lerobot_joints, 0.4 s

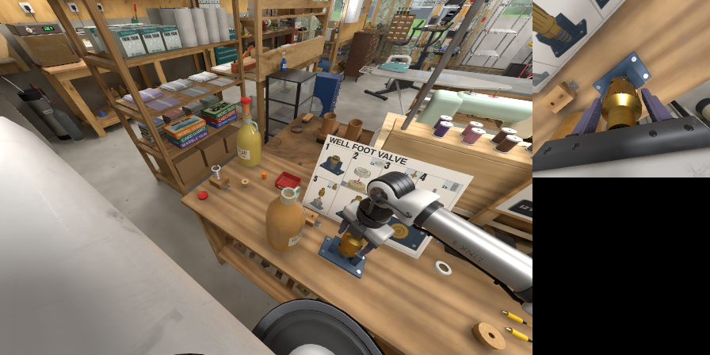R joints 73 101 -88 134 -80 84 86, 584 -31 112, -1 0 -100, -42 -91 0, 69. Torso joints 596. Base. Camera 238 45 611, 60 40 -70, 56 -83 0
{"j1.pos": 72.8, "j2.pos": 101.1, "j3.pos": -87.8, "j4.pos": 133.6, "j5.pos": -80.1, "j6.pos": 83.9, "j7.pos": 85.6, "grip.pos": 62, "t1.pos": 596.0, "forward.pos": 0.0, "left.pos": 0.0, "turn_left.pos": 0.0}

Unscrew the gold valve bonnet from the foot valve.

{"j1.pos": 72.8, "j2.pos": 101.1, "j3.pos": -87.8, "j4.pos": 133.6, "j5.pos": -80.1, "j6.pos": 83.9, "j7.pos": 85.6, "grip.pos": 42, "t1.pos": 596.0, "forward.pos": 0.0, "left.pos": -0.1, "turn_left.pos": 0.0}
